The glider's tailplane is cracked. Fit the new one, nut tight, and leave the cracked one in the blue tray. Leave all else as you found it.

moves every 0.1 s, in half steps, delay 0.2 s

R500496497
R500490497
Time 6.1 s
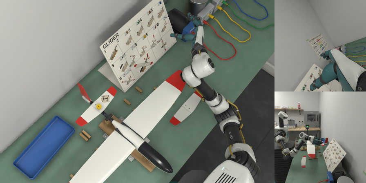C565 R558774454431525568564478574096t515488623i521606624m504606625r487607622l472604602e614832373

R501478496e504484499
R500462494e503468494
R501448493501500501500e503454492
R500440494e494450494
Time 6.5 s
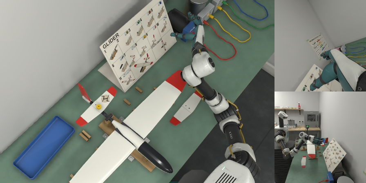C565 R558772454431525568564478574096t515488623i521606624m504606625r487607622l472604602e614832374

R500440497e490450496
R499442499e492450497
R499452499e500454494
R499454496e501456493
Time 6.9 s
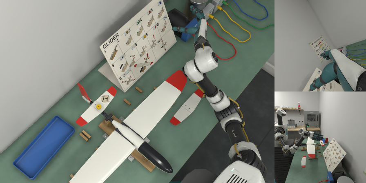C565 R559761454431524568564478574096t515488623i521606624m504606625r487607622l472604602e612822373

R499454496e503456494
R499452496e503454494
R500454497e503454494
R500456497e504456496
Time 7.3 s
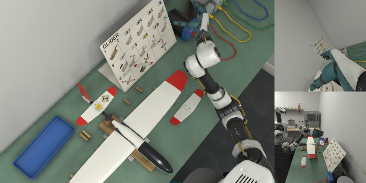C565 R558751454430524568564478574096t515488623i521606624m504606625r487607622l472604602e610811371

R499458499e503456497
R497458497e504456496
R499460496e509456494
R499470496e514462492
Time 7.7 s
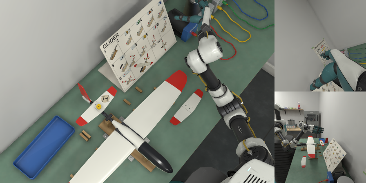C565 R558744454431524568564478574096t515488623i521606624m504606625r487607622l472604602e609805371

hold
hold
R500500497499500499500
hold
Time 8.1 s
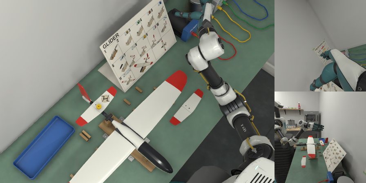C565 R558740454431524568564478574096t515488623i521606624m504606625r487607622l472604602e610798369

hold
hold
B498503504
B492512517
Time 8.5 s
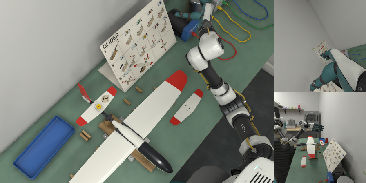C565 R558740454431525568564478574096t515488623i521606624m504606625r487607622l472604602e610798369

B484523534
B478532548
B475537555
B475536552
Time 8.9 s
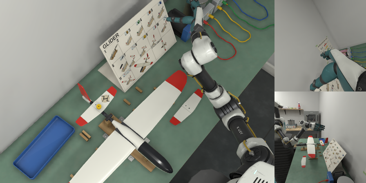C565 R545741446426525563559479578096t515488623i521606624m504606625r487607622l472604602e604799365

B480529543
B488517527
hold
hold
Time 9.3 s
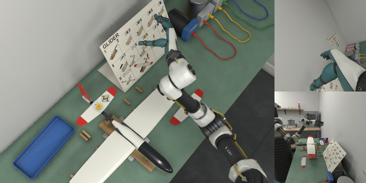C565 R519739419419525553548478585096t515488623i521606624m504606625r487607622l472604602e588798350

hold
hold
hold
hold
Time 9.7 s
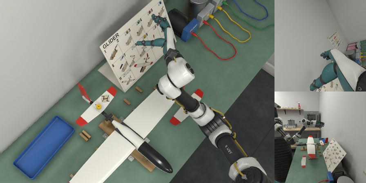C565 R519741423418525552547479585096t515488623i521606624m504606625r487607622l472604602e588798349

hold
hold
hold
hold
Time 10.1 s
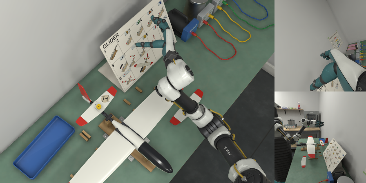C565 R518740420418525552547478585096t515488623i521606624m504606625r487607622l472604602e587798349

hold
E493500
E471501
E439502
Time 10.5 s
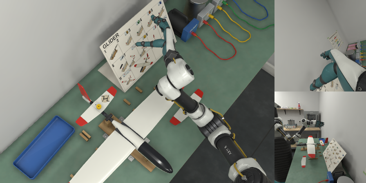C565 R518740421418525552547478585096t515488623i521606624m504606625r487607622l472604602e587798349

E413503
E404504
E418503
E448502
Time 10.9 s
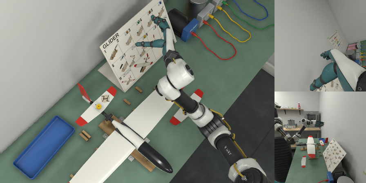C565 R518740421418525552547478585096t515488623i521606624m504606625r487607622l472604602e587798349

hold
hold
hold
hold
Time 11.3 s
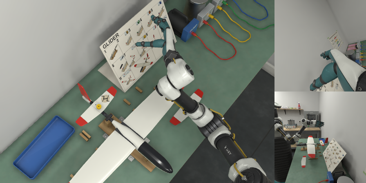C565 R518740421418525552547478585096t515488623i521606624m504606625r487607622l472604602e587798349

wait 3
Rr500497501
Ri501500500m501500500r500476499l501488505
Ri502500500m502500500r501442481l505457504
Ri502500500r502441455l507438480
Rr503464451l505451456
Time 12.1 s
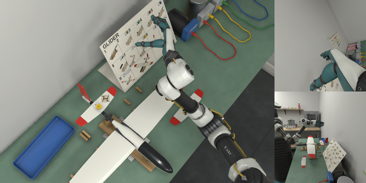C565 R518740421418525552547478585096t515488623i522605624m505606625r487589622l473596606e587798349

Rl503480459
hold
Rl500501492
R497500494499500497500t500508501i500489501m500492500r500501495
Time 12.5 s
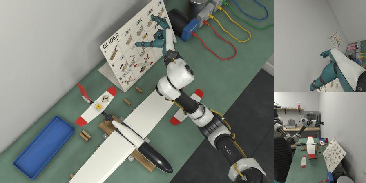C565 R518740421418525552547478585096t515488623i523606624m506606625r490540572l479537568e587798349

R487512486496496491500t500512501i500485501m500488500
R477526475494494483500t500514501i501487500m500488500
R467540465493490473500t500512500i501489500m500488500
R460548461491490467500t500513500i500488500m500488500
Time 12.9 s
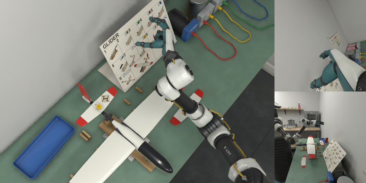C565 R517741420418527551546478586087t515495624i523595626m506599625r490540567l478539560e585799348

R455554458488488465500t500513500i500488500m500488500
R453558457487488462500t500512500i500488500m500488500
R453558454489488463500t500510500i500493500m500488500
R454558455492490463500t500509500i500495500m501493500
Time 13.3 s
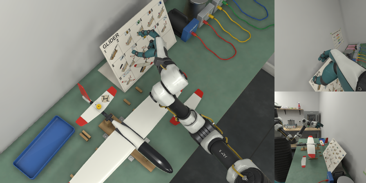C565 R510752413423546543536475590055t515511624i524580625m506584625r490541566l478538560e576802343

R453558454494494462500t500502500i500496500m501495500
R453560454499498462500t500503500m500497500
R451562453502500464500t500504499i500497499m500496499l500501499
R452568451503500463500t500501500i500499500m500499500
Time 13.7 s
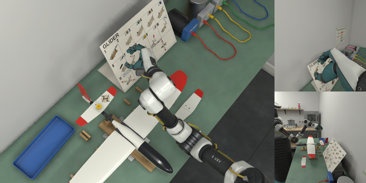C565 R502765405435567535523474594035t515522624i524571625m507572625r490541566l478538560e563804333

R453570454503498463500t500501500i500501500
R453570454502494464500
R452572456498492464500
R452572456495490465500
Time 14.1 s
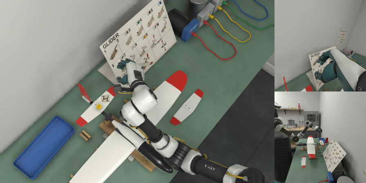C565 R493779396453581536515467593031t515524624i524569625m507570625r490541566l478539559e552807319

R452572456491488464500
R452572456489488463500
R452572458486488464500
R455570462484488468500
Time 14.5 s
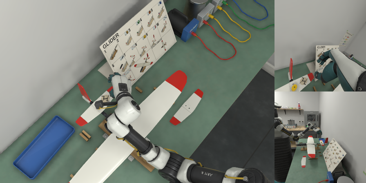C565 R483796386475592530499469595031t515524624i524570625m507570625r490541566l478539559e545807307

R458564473479490472500
R462554485474492478500
R468544503468494484500
R476538514469496489500
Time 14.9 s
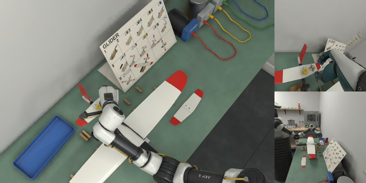C565 R476809380492598519487480597031t515524624i524570625m507570625r490541566l478539559e541803305

R482532515480500495500
R487528511
R490522506499500502500
R495514501
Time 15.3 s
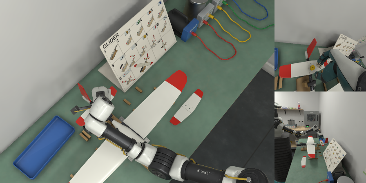C565 R470819382501600500484500599031t515524624i524570625m507570625r490541566l478539559e536793312

R497510498
R499506497
R501502498
hold
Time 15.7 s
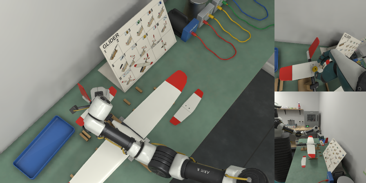C565 R469822383500600500484500599031t515524624i524570625m507570625r490541566l478539559e536793312

hold
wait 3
R501494494
R501492494
R501492494
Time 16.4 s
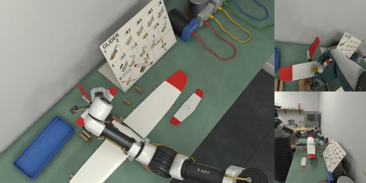C565 R469823383500600500484500599031t515524624i524570625m507570625r490541566l478539559e536794312

hold
hold
hold
R501502498
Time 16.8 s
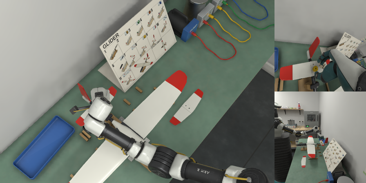C565 R469822382500600500484500599031t515524624i524570625m507570625r490541566l478539559e536794312

R503508499
R503514499
R503514499
R503516499
R503516499
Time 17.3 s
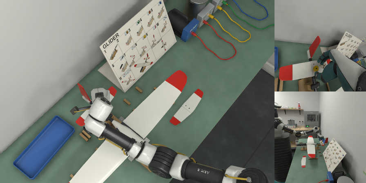C565 R469825383500600500484500599031t515524624i524570625m507570625r490541566l478539559e537795312

R503516499
R501512498
R502510497
R502506497
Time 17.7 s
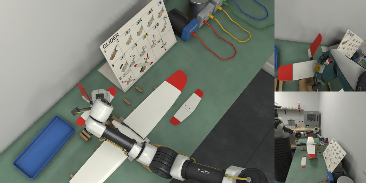C565 R469829383500600500484500599031t515524624i524570625m507570625r490541566l478539559e537796312

hold
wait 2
Rt500505500i500490500m500495500
hold
Ri500495500m500495500
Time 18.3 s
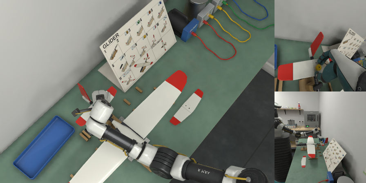C565 R470830383500600500484500599031t515524624i524570625m507570625r490541566l478539559e538796312

R499496497t500504500m500495500
Rt500502499i499497499m500499499
Rt501508498i499494499m500497499r500500498l501500499
Rt502515495i499491497m499495497r500500497l501500497
